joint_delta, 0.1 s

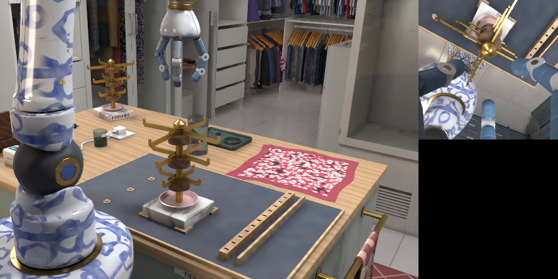R joints 4 0 4 95 1 85 89, 425 0 364, 0 1 -100, 1 -100 -1, 59, tips 0 -38 146, 33 19 147, -33 19 147. Torso joints 592. Base. Camera -376 -604 572, 79 51 -34, 55 -83 3

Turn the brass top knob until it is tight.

R500501500495500505500500t500500500i501501500m500500500 B500500500
